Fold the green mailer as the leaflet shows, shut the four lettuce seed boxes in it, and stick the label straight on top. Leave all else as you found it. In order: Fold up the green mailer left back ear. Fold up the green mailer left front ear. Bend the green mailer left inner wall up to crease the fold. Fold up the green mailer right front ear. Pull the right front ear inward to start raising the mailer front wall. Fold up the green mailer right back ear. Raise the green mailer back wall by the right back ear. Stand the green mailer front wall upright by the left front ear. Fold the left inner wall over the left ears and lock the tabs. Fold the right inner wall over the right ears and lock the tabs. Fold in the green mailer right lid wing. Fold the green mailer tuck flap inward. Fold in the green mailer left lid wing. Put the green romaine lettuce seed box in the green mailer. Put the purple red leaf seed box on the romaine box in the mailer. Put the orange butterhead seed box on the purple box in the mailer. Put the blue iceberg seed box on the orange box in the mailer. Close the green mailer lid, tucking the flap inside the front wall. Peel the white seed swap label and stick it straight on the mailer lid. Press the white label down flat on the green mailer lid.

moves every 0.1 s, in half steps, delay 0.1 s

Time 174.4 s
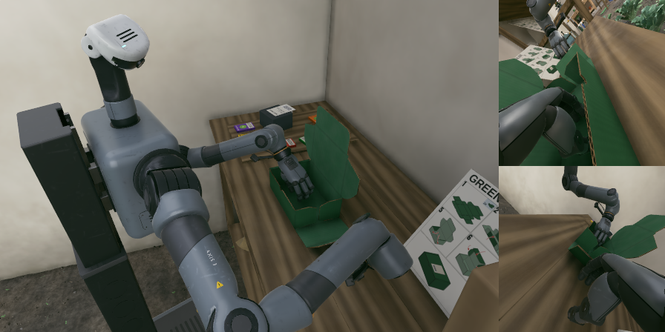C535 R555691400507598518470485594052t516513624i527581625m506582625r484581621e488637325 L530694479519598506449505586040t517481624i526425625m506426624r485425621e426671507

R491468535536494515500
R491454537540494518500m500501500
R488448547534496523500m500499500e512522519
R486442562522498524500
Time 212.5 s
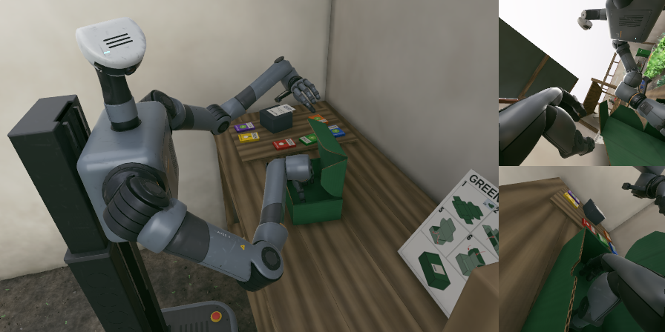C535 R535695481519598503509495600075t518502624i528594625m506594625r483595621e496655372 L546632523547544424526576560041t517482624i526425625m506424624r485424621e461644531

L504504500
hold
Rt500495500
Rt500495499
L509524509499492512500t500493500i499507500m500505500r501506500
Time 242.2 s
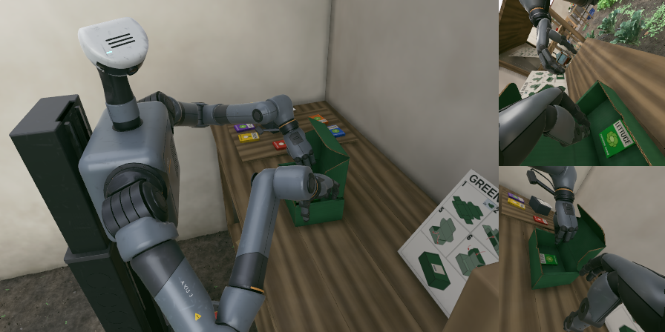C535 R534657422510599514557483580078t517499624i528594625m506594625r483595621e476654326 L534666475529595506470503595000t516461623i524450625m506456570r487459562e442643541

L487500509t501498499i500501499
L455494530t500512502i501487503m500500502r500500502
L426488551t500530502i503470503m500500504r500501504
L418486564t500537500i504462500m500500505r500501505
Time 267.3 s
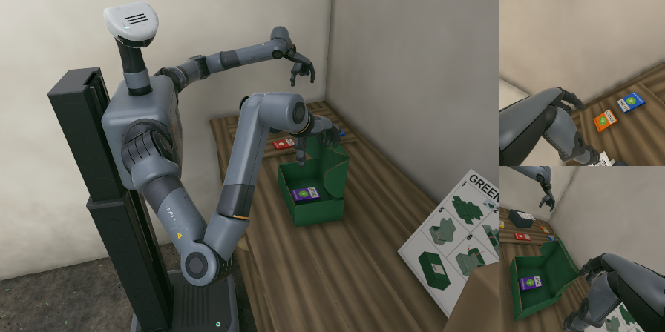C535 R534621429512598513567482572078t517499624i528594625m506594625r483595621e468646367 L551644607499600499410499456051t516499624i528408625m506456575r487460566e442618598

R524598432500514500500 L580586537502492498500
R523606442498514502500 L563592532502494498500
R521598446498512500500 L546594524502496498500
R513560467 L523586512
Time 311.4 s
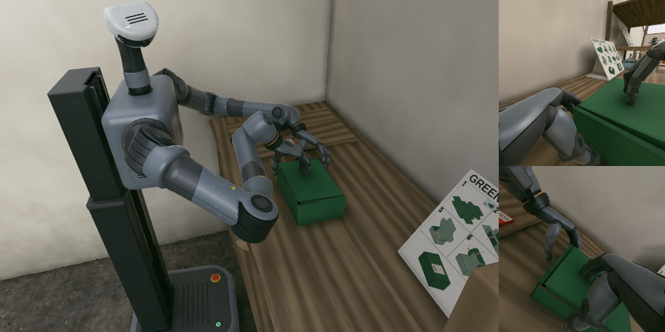C535 R523674485496600499598504521078t517499623i528594625m506594624r483594621e495635389 L546686510489577438408516536078t516501623i528406625m506406624r483406621e446651582

R500508500
hold
R500504500
hold
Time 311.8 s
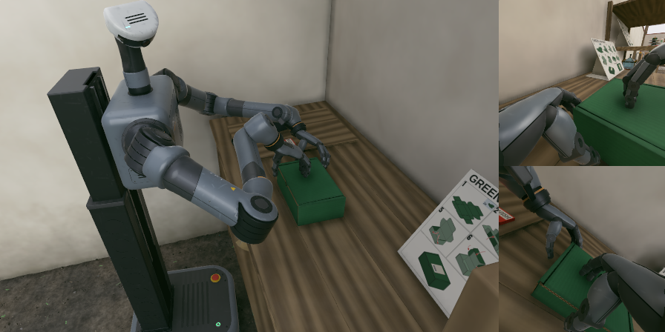C535 R523675485495600499598505521078t517499623i528594625m506594624r483594621e494635389 L546686510489577438408516536078t516501623i528406625m506406624r483406621e446651582

hold
hold
R498490500 L503464534502496500500t500497500i500502500m500501500r500503500
R500474496500498500500 L504428566502492500500t500492501i500505501m500503501
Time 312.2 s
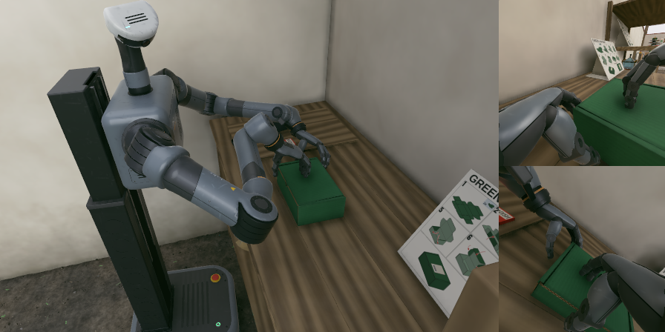C535 R523675485495600499598505521078t517499623i528594625m506593625r483594621e495635389 L546683512489578438408516535077t517500623i528406625m506406624r483406621e445650584

R504442480502492498500m500501500e500466474 L489404573t500497500i500502500m500501500
R508420455504486496500e487450445 L470402569502496500500t500501500i500501500m500501500
R513434420505476491500e453446404 L465420582510486501500t500502500
R518464396507468487500 L469446595516478503500
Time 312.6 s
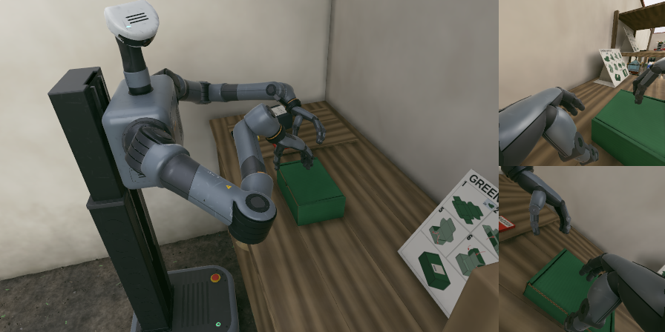C535 R525662476498600501595501531078t517499623i528594625m506594625r483594621e490626377 L542664530494580440405515529073t516498624i528409625m506408625r483408621e437639593

R517480402507468487500 L478470590518476504500
R515486418505472491500e408466418 L485488580518476504500
R517490428505476493500e410504442 L489498577518478502500
R520492414505474491500e398484443 L488500591522474504500
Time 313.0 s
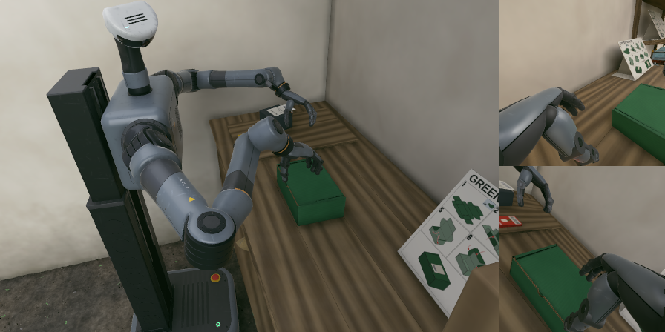C535 R528658459504600506587493549078t517499623i528594625m506594625r483594621e475619360 L539660546501586450402510515073t516498624i528409625m506408625r483408621e429630598

R520488392507466489500 L486496608527466508500
R515486402507468489500 L485494596523470508500
R512486431505476489500 L489496573517478506500
R513492449503480494500 L494500561515482507500
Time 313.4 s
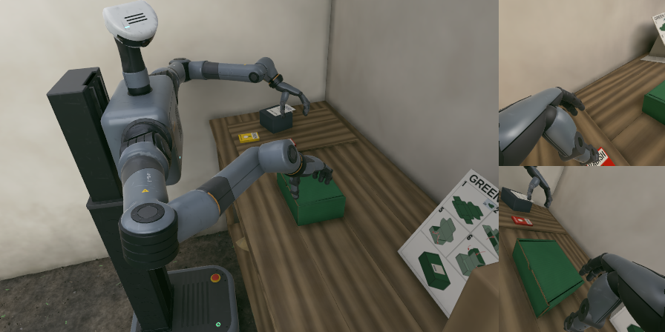C535 R532655437510599513572484568078t517499623i528594625m506594625r483594621e450598350 L536659568506594467400504493073t516498624i528409625m506408625r483408621e420618602

R514494453504482496500 L497502558513482507500
R512494451504484496500 L495500555513482505500
R509492447503484494500 L491498553513484507500
R509490445503482494500e488484503 L491496553513484507500
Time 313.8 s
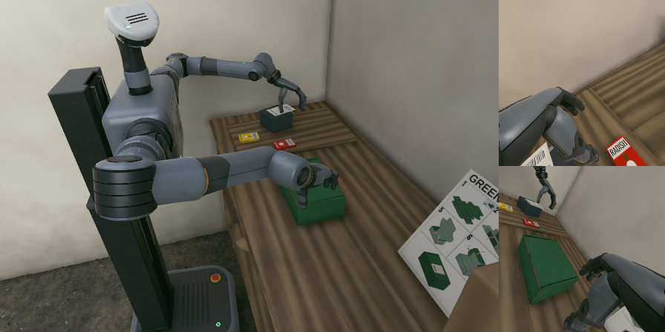C535 R536654426513598517562479575078t517499623i528594625m506594625r483594621e446579354 L534660581505597476402500481073t516498624i528409625m506408625r483408621e418614602

R509492447504480496500e491504495 L495496555513482507500
R510492451506480495500e495508494 L495498557513482509500
R505496467504486498500 L493498575515478511500
L489498595517472514500
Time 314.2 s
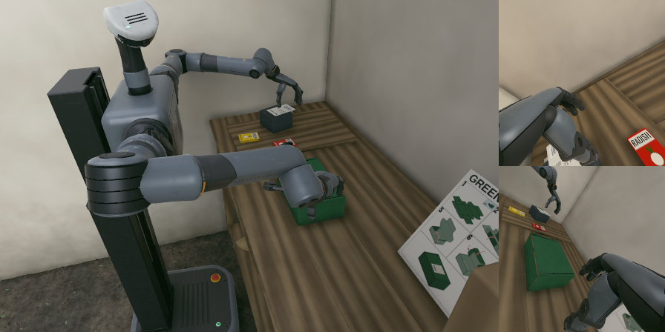C535 R538652416514596522552474581078t517499623i528594625m506594625r483594621e445580354 L533659595501599486406497466073t516498624i528409625m506408625r483408621e418610602

L489498595517470514500
R498500502 L491498579515476513500
L494498547511486507500
L499498516
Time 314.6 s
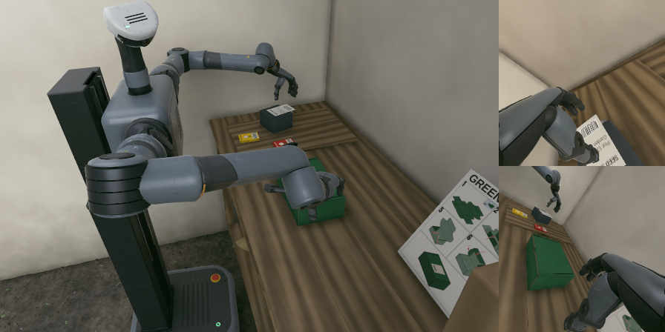C535 R538652416514597522551474582078t517499623i528594625m506594625r483594621e445580354 L531659612494600496413493451073t516498624i528409625m506408625r483408621e420610602

hold
L500500498500500500500
L500502500
L505532514502498498500
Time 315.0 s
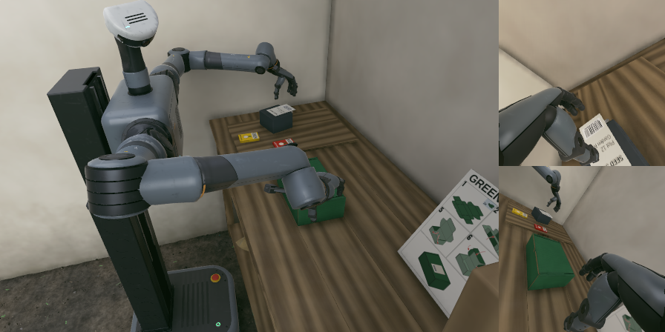C535 R538652416514597522551474582078t517499623i528594625m506594625r483594621e445580354 L531659612494600497414493450073t516498624i528409625m506408625r483408621e421610602

L511568527503498494500
L510576523500500498500
L505558512495500507500
L500536504490500517500
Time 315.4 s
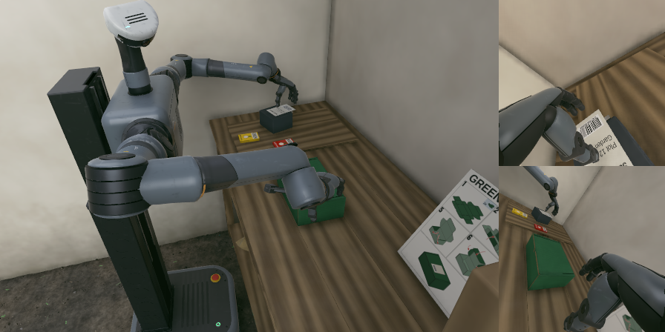C535 R538652416514597522551474582078t517499623i528594625m506594625r483594621e445580354 L532673617494600496414492449073t516498624i528409625m506408625r483408621e423618602

L500522500486498525500
L500510498485500530500
L496508496484500528500
L491506495488500519500
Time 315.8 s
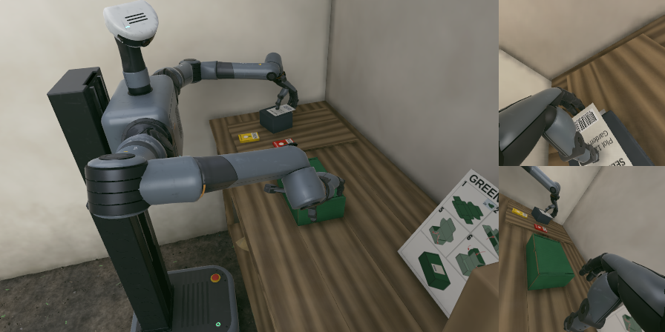C535 R538652416514597522551474582078t517499623i528594625m506594625r483594621e445580354 L531676616474595485418470451073t516498624i528409625m506408625r483408621e433621600

L487504493493500511500
L489500495
L494498499500500502500
hold
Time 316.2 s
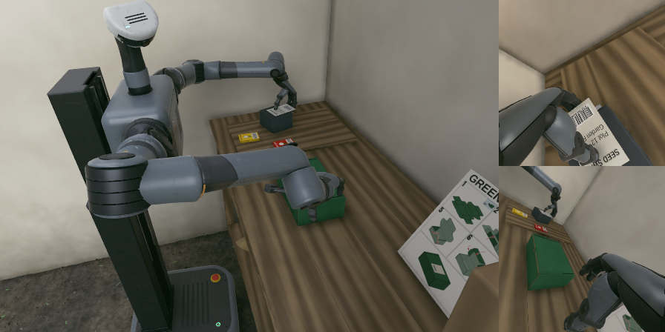C535 R537652416514597522551474582078t517499623i528594625m506594625r483594621e445580354 L529676615470594482420465452073t516498624i528409625m506408625r483408621e434621600

hold
L499494494503500494500m500502500r500502500
L497488490507502487500t500497500m500505500r500505500
L495486492507502487500m500505500r500505500
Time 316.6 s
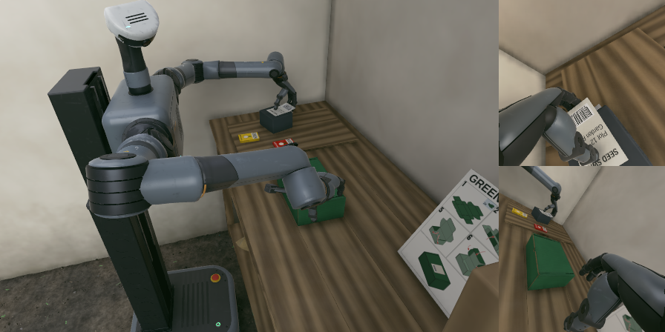C535 R538652416514597522551474582078t517499623i528594625m506594625r483594621e445580354 L529675614473595485418469452071t516497624i528409625m506410625r484411621e431620600

L498486496505502489500t500497500m500505500r500505500e478482506
L502490500505500491500t500497500m500505500r500505500
L502492502505500491500t500497500m500505500r500505500
L500492500503500494500t500497500m500505500r500505500
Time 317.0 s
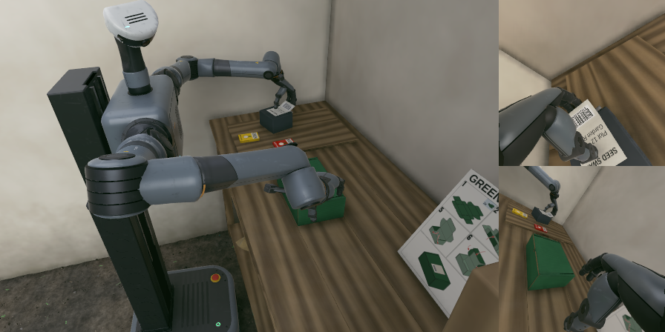C535 R538652416514597522551474582078t517499623i528594625m506594625r483594621e445580354 L529673614480597489416477451064t517493624i528409625m506417625r484417621e427617601

L498490498502500496500t500497500m500505500r500505500
L498490496502500496500t500497500m500505500r500505500
L498492498502500496500t500497500m500505500r500505500
L498494500502500496500t500497500m500505500r500505500
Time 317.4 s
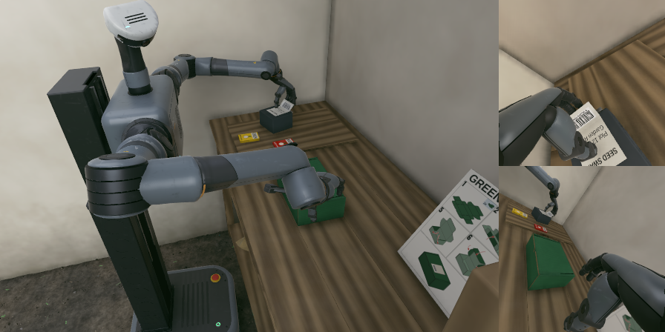C535 R538652416514597522551474582078t517499623i528594625m506594625r483594621e445580354 L529671613483598490415480451058t517490624i528409625m506423625r485423621e425616602

L500494500502500496500t500496500m500505500r500505500
L498496500502500498500m500505500r500505500
L500494500t500496500m500505500r500505500
Lt500496500m500505500r500505500
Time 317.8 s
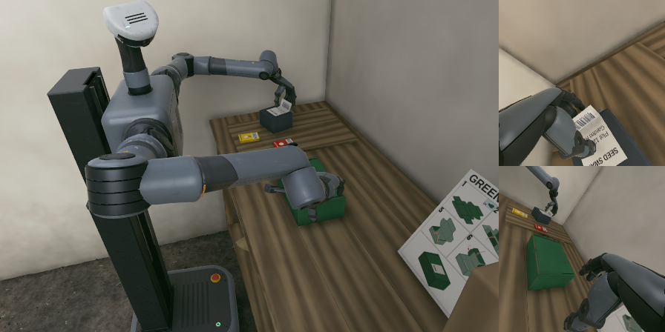C535 R538652416514597522551474582078t517499623i528594625m506594625r483594621e445580354 L529670613485598491415483451051t517486624i528409625m506429625r485430621e424615602

L502496500t500496500m500505500r500505500
Lt500495500m500505500r500505500
L502498500t500495500m500505500r500505500
L502498502498500502500t500495500m500505500r500505500
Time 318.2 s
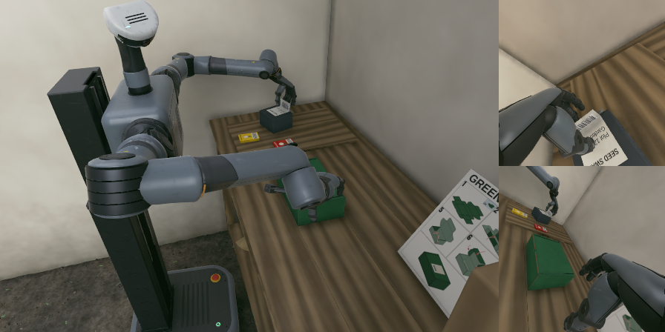C535 R538652416514597522551474582078t517499623i528594625m506594625r483594621e445580354 L529670613485598491415483451043t517481624i528409625m506435625r486435621e424615602

L502498502t500495500m500505500r500505500
L504498502498500504500t500495500m500505500r500505500
L504500502498500504500t500495500m500505500r500505500
L504500504498500504500t500495500m500506500r500505500
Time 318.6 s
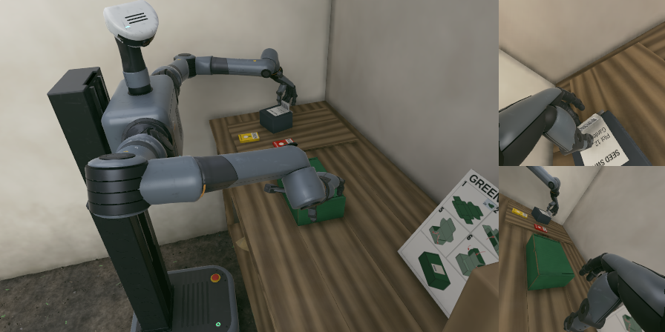C535 R538652416514597522551474582078t517499623i528594625m506594625r483594621e445580354 L530669614482598490415480451033t517475624i528409625m506442625r486442621e426616601

L504500504498500504500t500495500m500506500r500505500
L504498502496500504500t500495500m500505500r500505500
L502500502t500494500
L502498500498500504500t500494500
